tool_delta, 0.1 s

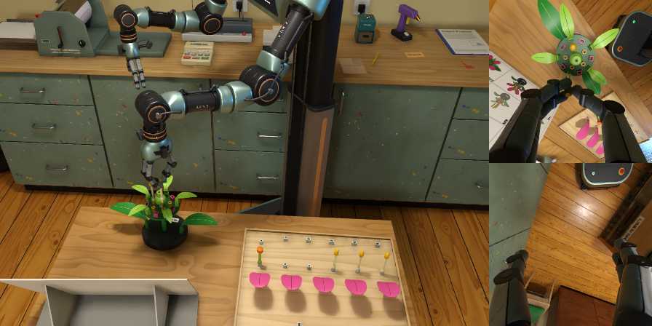R -418 868 1623, 0 100 0, 44 0 -90, 126, tips 0 -75 146, 12 74 147, -12 74 147. L -232 857 1001, -2 100 0, 75 2 66, 1, tips 0 10 145, 12 -6 146, -12 -10 146. Base. Camera 1111, 0 62 78, 100 0 0

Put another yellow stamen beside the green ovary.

R500500500 L534487517500499499499t500497498i500502499m500503499 B500500500
